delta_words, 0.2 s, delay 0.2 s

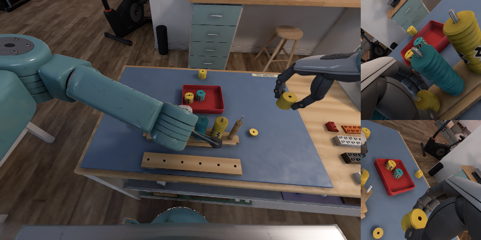R 268 273 248, 1 100 0, -43 0 90, 28, tips 16 24 124, 24 68 125, 7 68 124. L 11 417 239, -1 100 0, -8 0 -100, 35, tips 15 -22 124, 24 -71 125, 6 -73 125. Base. Head 0 56. Camera 472, 0 83 56, 100 0 0

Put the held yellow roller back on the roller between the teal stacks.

R right 0 close 15t502519495i499490497m500492497 L up 14 open 11t500506500i500493500m500496500 B500500500 E500500
